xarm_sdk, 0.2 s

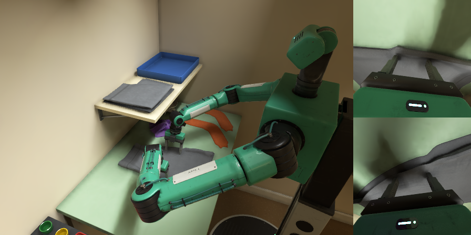R 605 -31 18, -3 20 -98, -99 -17 0, 78. L 567 162 18, 4 -25 -97, 98 18 0, 78. Base. Camera 63 836 953, 43 -71 -56, -85 -53 2
right.set_servo_cartesian([605.1, -31.1, 17.6, -180.0, 11.9, -80.5])
right.set_gripper_position(604)
left.set_servo_cartesian([567.5, 162.2, 18.1, -179.9, 15.0, 100.2])
left.set_gripper_position(600)
base.move(0.0, 0.0, 0.0)

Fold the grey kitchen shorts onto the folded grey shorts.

right.set_servo_cartesian([604.3, -32.0, 12.6, -180.2, 11.8, -80.5])
right.set_gripper_position(581)
left.set_servo_cartesian([566.9, 162.3, 14.3, -179.8, 15.0, 100.2])
left.set_gripper_position(577)
base.move(0.0, -0.1, 0.0)
